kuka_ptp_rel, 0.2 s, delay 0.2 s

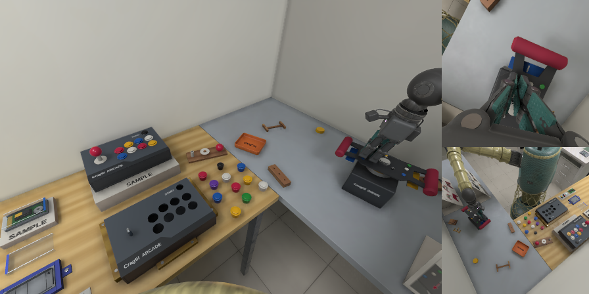R joints 128 51 53 106 114 73 152, 725 -265 154, 4 12 -99, 96 -29 0, 6. Torso joints 518. Base. Camera 130 28 576, 71 26 -65, 34 -94 0

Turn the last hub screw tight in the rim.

PTP_REL {A1 -1.15, A2 0.46, A3 1.53, A4 -0.32, A5 0.85, A6 1.38, A7 -12.70}
GRIP(12.4)
